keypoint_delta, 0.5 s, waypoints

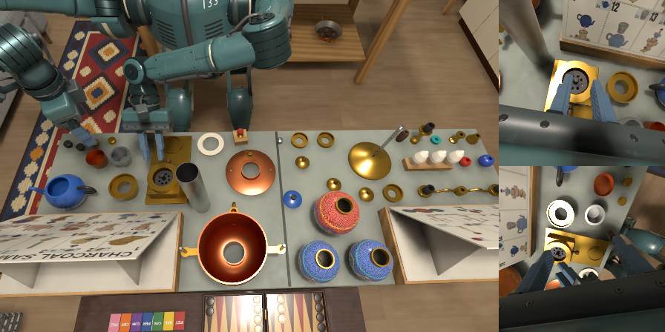R -367 513 348, 1 100 0, -48 1 88, 85. L -237 616 327, 1 76 -65, -100 0 -1, 27. Base. Camera 770, 2 90 44, 100 -2 0

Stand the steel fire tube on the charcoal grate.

R445532580485502477514499530 L507482492492506511492506505 B500500500
